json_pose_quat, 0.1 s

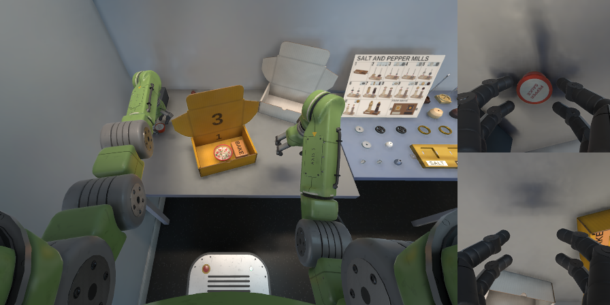R 496 -226 140, 21 0 -98, -2 100 0, 59, tips 19 -38 147, 18 37 147, -18 38 147, -18 -38 146. L 702 326 32, 8 15 -98, -88 47 0, 54, tips 18 36 147, 18 -34 147, -18 -34 146, -18 34 146. Base. Head 0 57. Camera 104 0 720, 54 0 -84, 0 -100 0
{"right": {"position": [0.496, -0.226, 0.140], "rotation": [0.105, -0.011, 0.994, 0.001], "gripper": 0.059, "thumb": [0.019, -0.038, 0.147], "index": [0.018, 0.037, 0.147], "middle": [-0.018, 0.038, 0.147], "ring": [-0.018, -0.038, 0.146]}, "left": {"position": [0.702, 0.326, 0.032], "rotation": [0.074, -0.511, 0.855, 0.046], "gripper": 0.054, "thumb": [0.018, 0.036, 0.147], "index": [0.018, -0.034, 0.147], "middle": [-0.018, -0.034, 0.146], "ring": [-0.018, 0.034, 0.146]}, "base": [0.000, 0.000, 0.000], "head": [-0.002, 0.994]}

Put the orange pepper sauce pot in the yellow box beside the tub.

{"right": {"position": [0.497, -0.226, 0.140], "rotation": [0.104, -0.011, 0.994, 0.001], "gripper": 0.060, "index": [0.018, 0.037, 0.146], "middle": [-0.018, 0.038, 0.146]}, "left": {"position": [0.703, 0.327, 0.027], "rotation": [0.075, -0.511, 0.855, 0.046], "gripper": 0.048, "thumb": [0.018, 0.032, 0.146], "index": [0.018, -0.029, 0.146], "middle": [-0.018, -0.029, 0.145], "ring": [-0.018, 0.029, 0.145]}}
